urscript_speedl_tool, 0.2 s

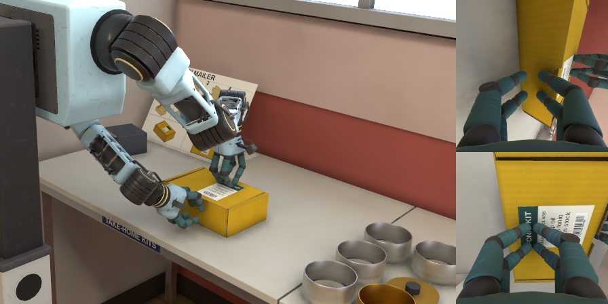R 34 646 1530, 0 100 0, -67 0 -74, 2, tips 19 -9 130, 19 9 131, -19 10 131, -19 -8 130. L -54 693 1421, 56 56 61, 38 -83 41, 16, tips 19 16 132, 19 -15 131, -19 -15 131, -19 15 131. Base. Camera 1520, 2 35 94, 100 -6 0

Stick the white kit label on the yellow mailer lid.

speedl(in_tool([0.000, 0.102, 0.003, 0.00, 0.00, 0.00]), a=5) # right
rq_move(247) # right
set_thumb([0.000, 0.000, 0.000]) # right
set_index([0.000, 0.000, 0.000]) # right
set_middle([0.000, 0.000, 0.000]) # right
set_ring([0.000, -0.007, 0.004]) # right
speedl(in_tool([0.000, 0.000, 0.000, 0.00, 0.00, 0.00]), a=5) # left
rq_move(222) # left
set_thumb([0.002, -0.006, -0.001]) # left
set_index([0.000, 0.000, 0.000]) # left
set_middle([0.000, 0.000, 0.000]) # left
set_ring([0.000, 0.000, 0.000]) # left
set_base([0.000, 0.000, 0.00])
